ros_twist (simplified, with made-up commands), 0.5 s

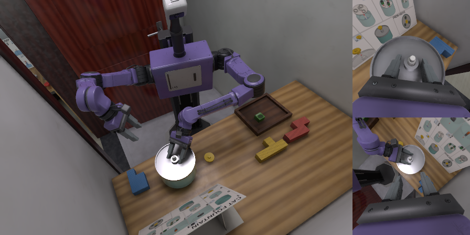R 536 -238 374, 11 42 -90, 97 -25 1, 48. L 556 -124 132, 63 -47 -62, -60 -80 0, 52. Base. Camera 976 -56 983, -61 -3 -79, 14 98 -14

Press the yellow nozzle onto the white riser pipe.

right_twist: {linear: {x: 0.000, y: 0.000, z: 0.000}, angular: {x: 0.00, y: 0.00, z: 0.00}}
right_gripper: {position: 0.048}
left_twist: {linear: {x: -0.069, y: 0.143, z: 0.078}, angular: {x: 0.02, y: 0.02, z: 0.01}}
left_gripper: {position: 0.052}
cmd_vel: {linear: {x: 0.000, y: 0.000}, angular: {z: 0.000}}
